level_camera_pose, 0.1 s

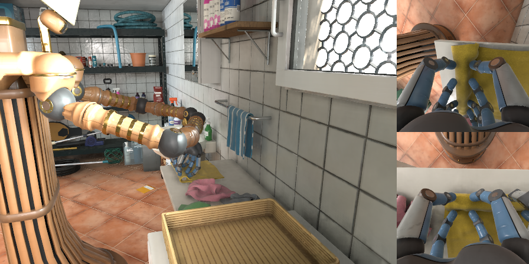R -82 571 1382, -26 96 -7, 47 19 86, 52, tips 0 -36 179, 36 0 178, 0 36 179, -35 0 178. L -120 572 1523, -27 96 -7, 47 19 86, 52, tips 0 35 179, 36 0 179, 0 -36 179, -36 0 179. Base. Camera 611, 0 25 97, 100 1 0
R480643595474596493547519586052t500500500i500500500m500500500r500500500 L470643631473596493547519586052t500500500i500500500m500500500r500500500 B500500500

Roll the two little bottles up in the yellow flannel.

R479643595470595492546521586053 L469643631469595492546522586052
